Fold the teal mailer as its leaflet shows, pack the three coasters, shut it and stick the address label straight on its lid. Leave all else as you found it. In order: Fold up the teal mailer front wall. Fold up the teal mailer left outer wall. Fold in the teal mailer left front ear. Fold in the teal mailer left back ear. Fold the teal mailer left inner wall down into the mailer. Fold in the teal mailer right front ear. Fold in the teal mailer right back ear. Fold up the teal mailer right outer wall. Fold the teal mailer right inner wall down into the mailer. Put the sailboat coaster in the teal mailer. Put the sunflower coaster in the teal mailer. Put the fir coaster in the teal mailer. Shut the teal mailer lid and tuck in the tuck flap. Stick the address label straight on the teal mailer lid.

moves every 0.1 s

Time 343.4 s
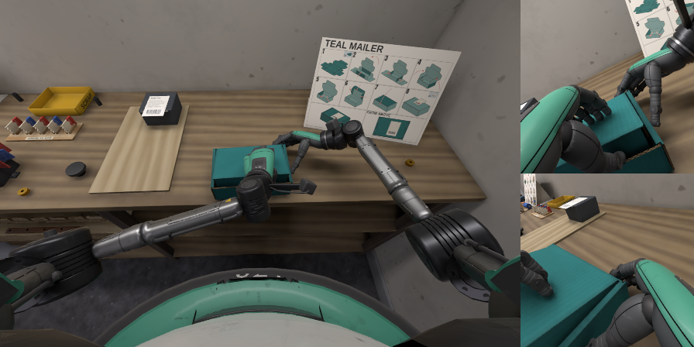C556 R519628354435565461449500586096t515488623i521598626m504606625r487607622l472604602e580584272 L508616333517591537509536407056t515486624i521416626m504415626r487415622l472413609e421586265 E499555

L498510491490498503500t501501500e504500503
L496515495487499501500t501504500
L497519497486499500500t500508500m499506499
L497519497489499500500t499511501m499507499
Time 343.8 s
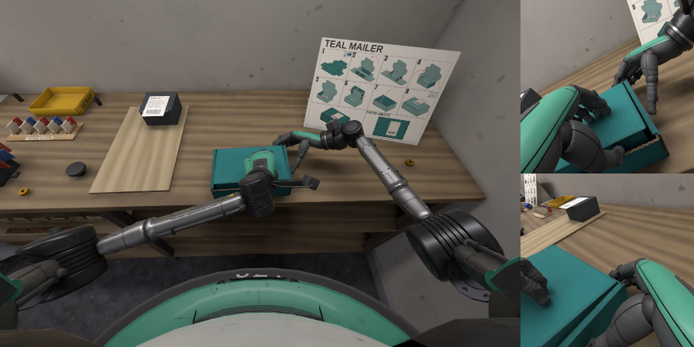C556 R519628355435565461449500586096t515488623i521596627m504606625r487607622l472604602e580584273 L508618331515596524510523403052t517480623i521414626m504411626r487414622l472412609e422586267 E499555

L498517498t498514501m499508499
Ri500495501 Lt498517501m499509499
Lt497519501
Lt497520501m499510500
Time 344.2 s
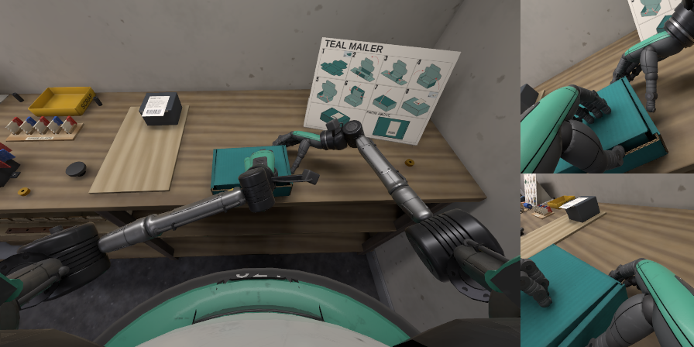C556 R519628355434565461449500586096t515488623i521596627m504606625r487607622l472604602e579584273 L507618331515597521511520403052t517481623i521414626m504412625r487414622l472412609e422586267 E499555

Ri499497501 Lt497521501
Lt496522500m500510500
Ri499498500 Lt496523500
Ri500499500 Lt496524500
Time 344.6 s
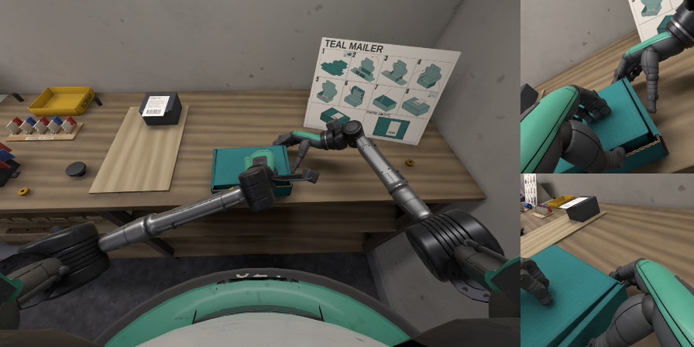C556 R519628354435565461449500586096t515488623i520596627m504606625r487607622l472604602e580584273 L507618331516597521511519403053t517483624i521414626m504414625r487414622l472412609e422586267 E499555

Ri500500499 Lt495525499
Ri500501500 Lt494526499
Lt494527498m499508500
Ri500502500 Lt494527497
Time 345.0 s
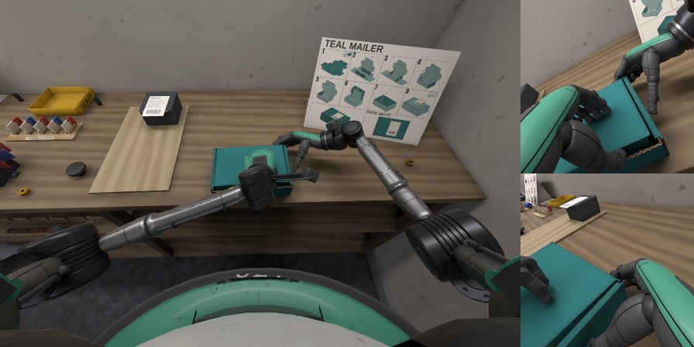C556 R519628354435565461448500586096t515488623i520598626m504606625r487607622l472604602e580584273 L507618332516596521511520403055t517486625i521414626m504416624r487414622l472412609e422586267 E499555

Ri501506498 Lt493528497
Ri501507498 Lt495519498m500501501
Lt498503500i500502500m500495501
Ri500503499 Lt498495499i500504500m500495501
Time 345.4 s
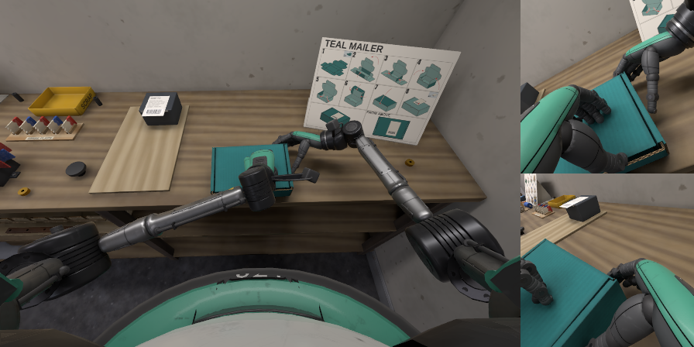C556 R519628354435565461448500586096t515488623i521605624m504606625r487607622l472604602e580584273 L507618331515597521511519402055t517488625i521415626m504421624r488414622l472412609e423586267 E499555

Lt498495499i500505500
Lt498497499i500505499m500501500
Lt498505500m500507500r500510500l500510500
Li500502500
